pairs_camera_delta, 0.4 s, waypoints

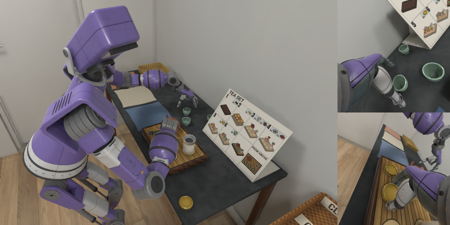R -31 160 1179, -3 81 59, -11 -59 80, 53, tips 15 12 125, 24 80 125, 6 80 125, -10 44 55. L 120 -45 1443, -4 81 58, -99 4 -11, 96, tips 15 12 123, 24 -105 125, 6 -106 125, -10 -40 66. Base. Camera 1636, 3 -81 -59

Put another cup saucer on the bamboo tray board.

R: position x=+0 y=+1 z=+0 rotation rx=-0.5 ry=-0.1 rz=+0.1 grip=+13 thumb thumb_x=+0 thumb_y=-8 thumb_z=+0 index index_x=+0 index_y=+9 index_z=+0 middle middle_x=+0 middle_y=+9 middle_z=+0 ring ring_x=+0 ring_y=-1 ring_z=+2 | L: position x=+0 y=+0 z=-1 thumb thumb_x=+0 thumb_y=+0 thumb_z=+1 index index_x=+0 index_y=-1 index_z=+0 middle middle_x=+0 middle_y=+0 middle_z=+0 ring ring_x=+0 ring_y=+0 ring_z=+0 | base forward=+0 left=+0 turn_left=+0.0
